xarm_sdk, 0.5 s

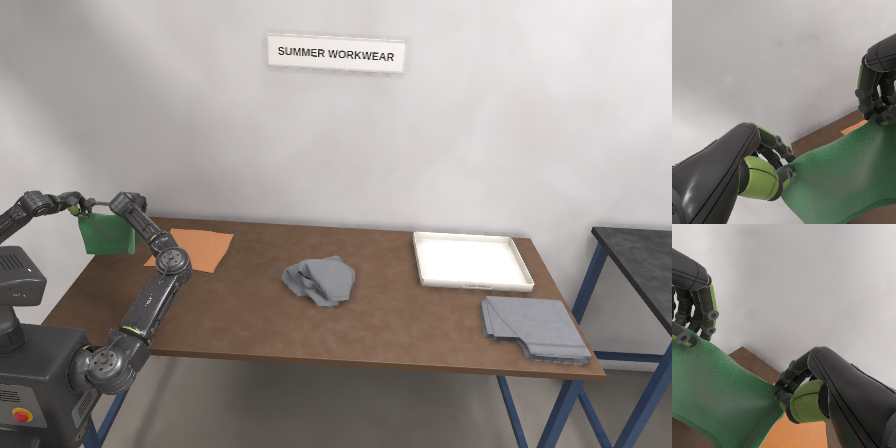R 672 9 244, 34 20 -92, 91 17 37, 0, tips 18 46 122, 21 61 126, 4 57 124, -12 53 122, -27 55 110. L 654 163 243, 38 -15 -91, -92 -10 -37, 1, tips 21 -44 122, 26 -60 126, 3 -59 125, -13 -53 121, -27 -54 109. Base. Camera -759 -790 1154, 85 5 -52, 8 -100 5
right.set_servo_cartesian([672.5, 9.3, 243.7, 157.9, -7.2, 103.7])
right.set_gripper_position(0)
right.move_thumb(18.0, 46.4, 121.7)
right.move_index(20.8, 61.4, 126.2)
right.move_middle(4.1, 57.0, 124.1)
right.move_ring(-12.1, 52.5, 122.0)
right.move_little(-27.2, 55.0, 109.6)
left.set_servo_cartesian([653.8, 162.7, 242.6, -157.9, -10.3, -87.9])
left.set_gripper_position(8)
left.move_thumb(20.5, -43.8, 122.3)
left.move_index(26.2, -60.5, 126.4)
left.move_middle(3.2, -59.0, 125.2)
left.move_ring(-12.6, -52.5, 121.2)
left.move_little(-27.3, -54.2, 109.2)
base.move(0.0, 0.0, 0.0)

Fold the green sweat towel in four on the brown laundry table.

right.set_servo_cartesian([729.1, 33.8, 209.8, 152.8, -6.3, 106.1])
right.move_thumb(20.7, 77.2, 102.7)
right.move_index(19.8, 36.4, 115.5)
right.move_middle(4.7, 48.1, 120.2)
right.move_little(-27.1, 55.0, 109.6)
left.set_servo_cartesian([705.7, 186.9, 209.4, -152.9, -10.1, -86.4])
left.set_gripper_position(0)
left.move_thumb(21.4, -77.7, 102.3)
left.move_index(19.3, -34.6, 115.4)
left.move_middle(4.3, -47.4, 120.0)
left.move_ring(-12.6, -51.5, 121.2)
left.move_little(-27.2, -54.1, 109.2)
